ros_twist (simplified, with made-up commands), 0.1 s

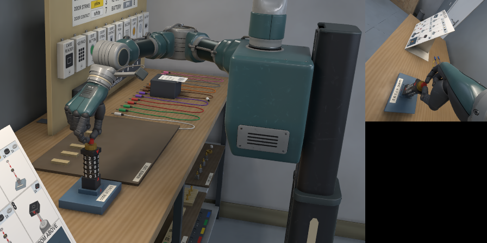R 443 16 152, 2 2 -100, 26 97 2, 2, tips 18 33 108, 18 56 109, 6 45 63, -10 43 56, -22 42 51. Base. Camera 16 1088 605, 17 -93 -32, -98 -20 6

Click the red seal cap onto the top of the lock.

twist: {linear: {x: 0.000, y: 0.000, z: 0.000}, angular: {x: 0.00, y: 0.00, z: 0.00}}
gripper: {position: 0.000}
thumb: {thumb_x: 0.000, thumb_y: 0.000, thumb_z: 0.000}
index: {index_x: 0.000, index_y: 0.000, index_z: 0.000}
middle: {middle_x: 0.000, middle_y: 0.000, middle_z: 0.000}
ring: {ring_x: 0.000, ring_y: 0.000, ring_z: 0.000}
little: {little_x: 0.000, little_y: 0.000, little_z: 0.000}
cmd_vel: {linear: {x: 0.000, y: 0.000}, angular: {z: 0.00}}
